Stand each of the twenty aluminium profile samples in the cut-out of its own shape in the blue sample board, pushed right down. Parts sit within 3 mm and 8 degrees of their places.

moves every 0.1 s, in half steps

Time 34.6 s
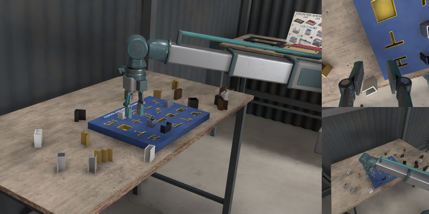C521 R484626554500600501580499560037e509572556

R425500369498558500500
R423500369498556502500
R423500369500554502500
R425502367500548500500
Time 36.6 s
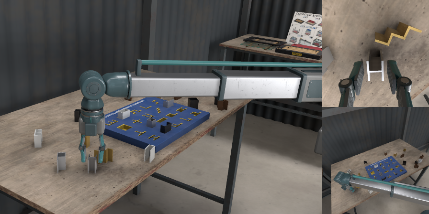C521 R458645509500600500600500505037e481588516

R500512500
hold
R500500500500500500463
hold
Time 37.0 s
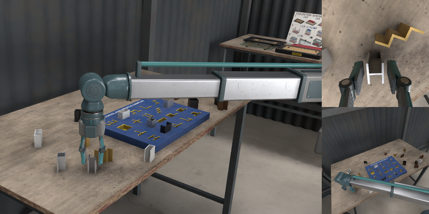C521 R458646509500600500600500505033e481590516

hold
hold
hold
hold
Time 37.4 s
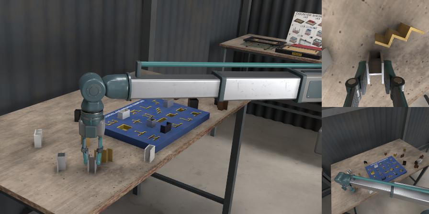C521 R458646509500600500600500505023e481590516

hold
hold
R500484500
R500464500
R504426504
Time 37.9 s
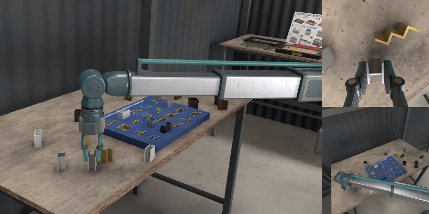C521 R458642509500600500600500505023e481588516

R513400514500504500500
R544412548500514500500
R579446583500526500500
R604478608500540500500
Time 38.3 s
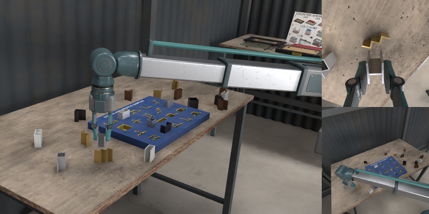C521 R466629518500600500600500495023e488575522

R612494616500548500500
R614498618500552500500
R612502618500552500500
R612506618500550500500
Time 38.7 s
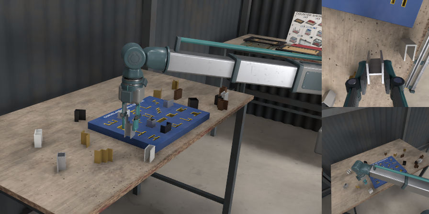C521 R486629539500600500594500465023e508574542

R608512614502544498500
R596526599502534498500
R577538579502524498500
R548542550500514500500
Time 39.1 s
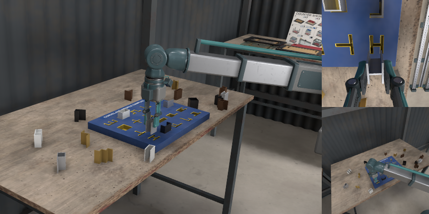C521 R502634556500600500584500447023e526578558

R525536527500508500500
R508524510
hold
hold
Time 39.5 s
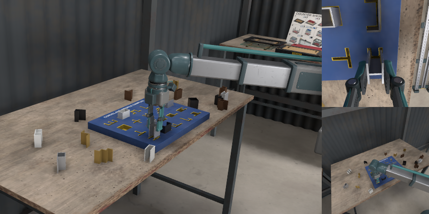C521 R504638558500600500583500445023e529583561

hold
R500504500
R500510500
R500522500
R500528500
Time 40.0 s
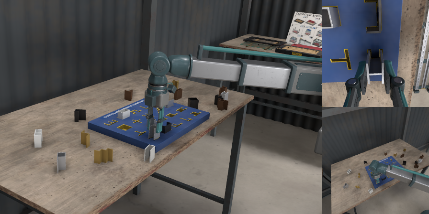C521 R504639558500600500583500445023e529584561

R500530500
R502526500
hold
R500506500
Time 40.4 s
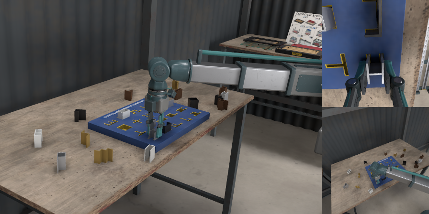C521 R504644558500600500583500445023e529588561

hold
hold
R500502500500500500510
hold
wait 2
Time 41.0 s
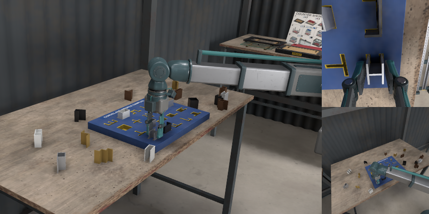C521 R504644558500600500583500445033e529588561

hold
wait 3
R500486500
R500466502
R500430502
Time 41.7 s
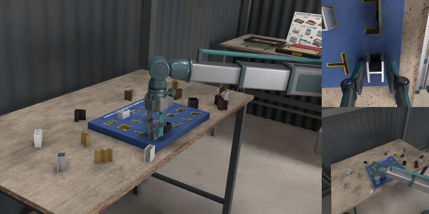C521 R504642558500600500583500445033e529586561

R490406500
R448414496500494500500
R400440492500488500483
R362472489500482500500
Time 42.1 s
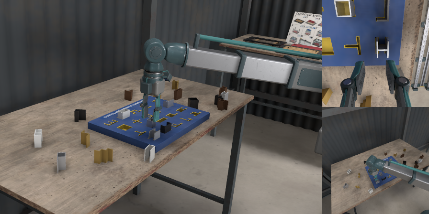C521 R497627558500600500585500447033e522574560

R348490490500478500500
R346498490500476500500
R346502490500476500500
R346506490500476500500
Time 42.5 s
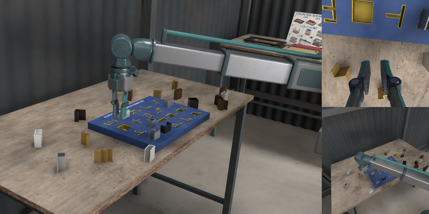C521 R470626556500600500591500459016e494572558

R352510489500478500500
R372522491500484502500
R400532494500488502500
R438536496
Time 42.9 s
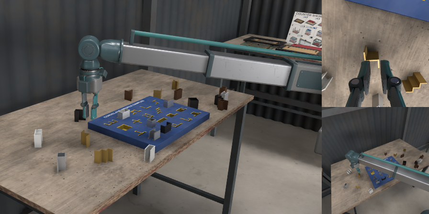C521 R446629554500600500595500470016e471575556

R466532497
R488520498
hold
hold
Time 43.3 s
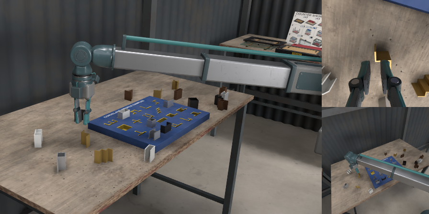C521 R442634554500600500596500471016e467579556

hold
R502510508
R505522514
R505544514
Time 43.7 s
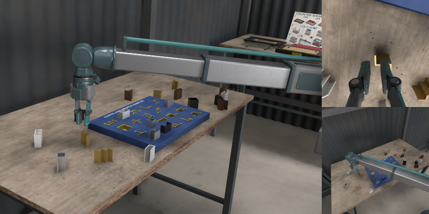C521 R442636555500600500596500471016e467580557

R502562508500498500500
R502560502
R500544500
R500524500
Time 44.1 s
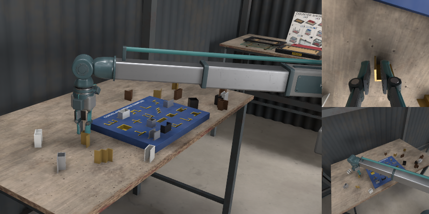C521 R443645556500600500596500472016e468589558

hold
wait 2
R500500500500500500484
hold
hold
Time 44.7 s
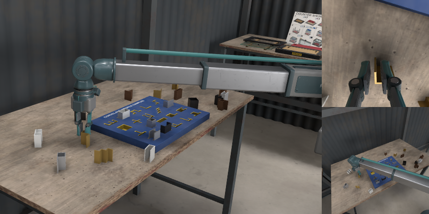C521 R443646556500600500596500472014e468590558

hold
hold
hold
hold
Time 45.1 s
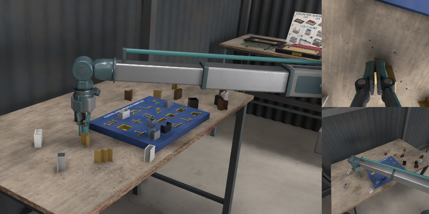C521 R443646556500600500596500472002e468590558

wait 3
R502484502
R504466508
R517438527500502500500
R534420553500504500500
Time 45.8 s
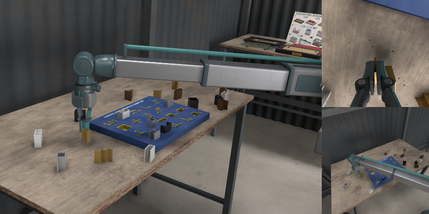C521 R444641557500600500596500472002e469585559

R555422586500506500500
R572438611500508500500
R581464629500510498500
R585480635500512498500
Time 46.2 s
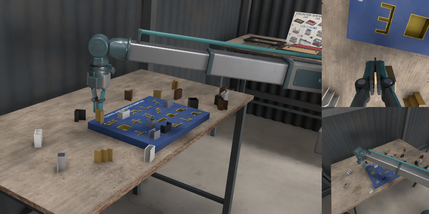C521 R453630572500600500595500468002e480575575

R587492637500512498500
R587498637500514500500
R587500637500514500500
R585500637502514500500
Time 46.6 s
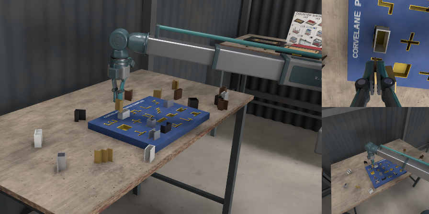C521 R470629599500600500591500460002e495574597

R585500637502514500500
R587500637502514500500
R587500637500514500500
R587500637500514500500
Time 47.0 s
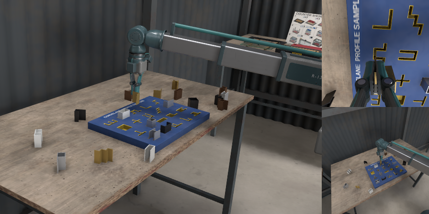C521 R485629624500600500588500452002e509575618

R585506635500512500500
R583514631500510498500
R572528613502508498500
R557538590
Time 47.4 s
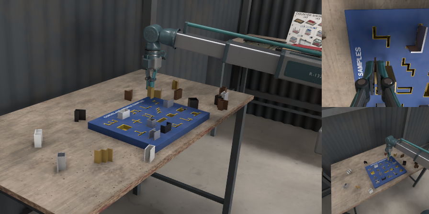C521 R499631647500600499584500446002e523577639

R538542557502504500500
R519536529
R508522512
hold
